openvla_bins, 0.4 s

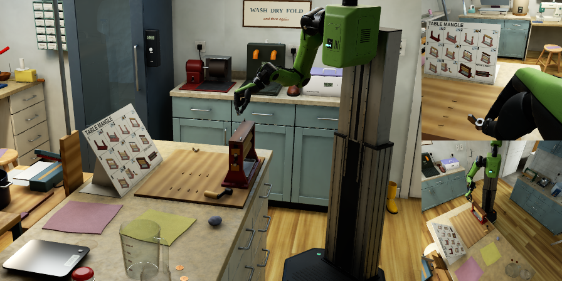R 128 -132 2255, -17 97 -19, -94 -10 33, 0, tips 16 40 124, 16 53 125, 7 45 63, -10 43 56. Base. Camera 889, -1 -94 -34

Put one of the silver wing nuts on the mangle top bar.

143 129 127 132 118 124 0 128 128 128 128 128 128 128 128 128 128 128 128 128 128 128
